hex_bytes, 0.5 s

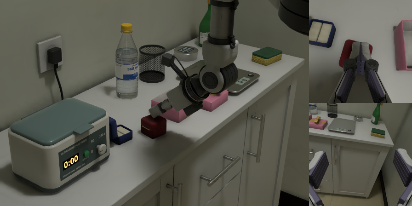R 721 439 1256, -81 7 58, 55 -20 81, 96. L 14 585 1148, -62 64 45, 59 0 81, 0. Camera 646, 1 44 90, 100 -2 0

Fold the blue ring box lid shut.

80080080080080080000093D7A875585E84A79EFFF
